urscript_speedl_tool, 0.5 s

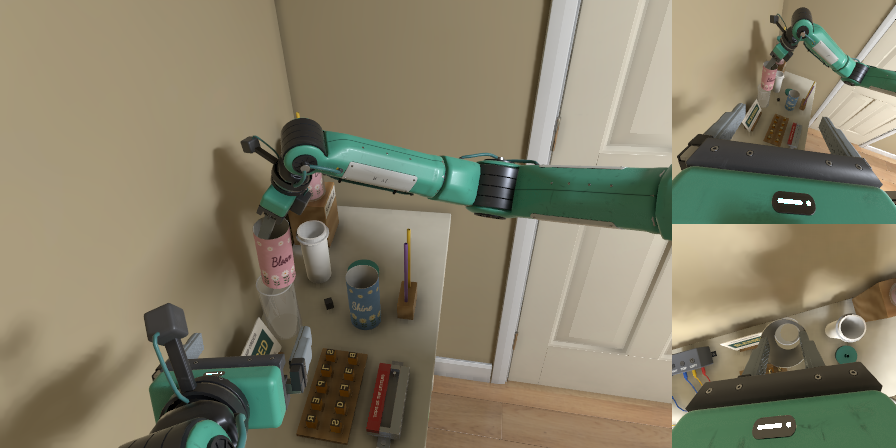R -188 616 751, -43 89 15, 34 0 94, 44. L -138 440 341, 4 45 89, 100 -3 -3, 110. Base. Camera 926, -6 64 77, 99 10 0

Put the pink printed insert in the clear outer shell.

speedl(in_tool([-0.007, 0.001, 0.030, 0.00, 0.17, 0.00]), a=5) # right
rq_move(149) # right
speedl(in_tool([0.000, 0.000, 0.001, 0.00, 0.00, 0.00]), a=5) # left
rq_move(0) # left
set_base([0.000, 0.000, 0.000])
